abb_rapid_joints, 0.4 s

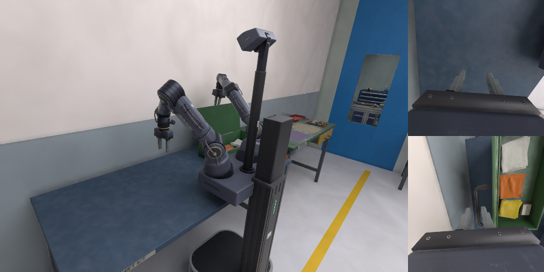R joints -9 51 -75 38 41 94 54, 597 -420 1171, 13 0 -99, -99 0 -13, 24. L joints 48 23 53 114 -44 62 -52, 393 269 1012, 0 0 -100, -98 -17 0, 50. Torso joints 570. Base. Camera -594 960 1523, 65 -68 -33, -71 -71 6
T_ROB_R: MoveAbsJ [-8.8,50.6,-74.8,38.5,40.5,94.4,54.1], vmax, fine, tool0;
T_ROB_R: g_MoveTo 23.5;
T_ROB_L: MoveAbsJ [47.9,22.7,53.3,113.6,-44.0,62.2,-52.0], vmax, fine, tool0;
T_ROB_L: g_MoveTo 49.8;
Set_torso [570.3];
Set_base [0.0,0.0,0.0];

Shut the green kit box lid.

T_ROB_R: MoveAbsJ [-9.9,52.0,-74.1,43.8,40.4,89.3,52.5], vmax, fine, tool0;
Set_base [-0.1,0.1,0.0];
